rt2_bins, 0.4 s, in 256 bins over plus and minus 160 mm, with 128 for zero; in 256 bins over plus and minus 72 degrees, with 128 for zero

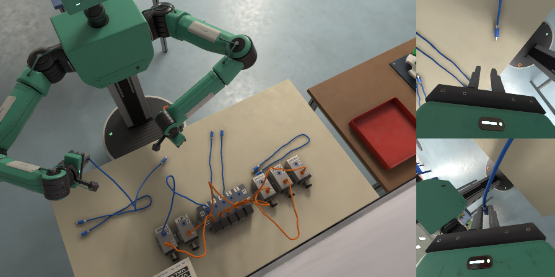R 486 -255 341, -58 36 -73, 50 -54 -67, 13. L 491 77 143, -4 9 -100, -96 -29 1, 24. Base. Camera 1057 -62 1389, -37 20 -91, 47 88 -1

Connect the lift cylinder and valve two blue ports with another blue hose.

0 128 127 128 128 128 128 255 132 70 87 165 138 140 198 128 128 128
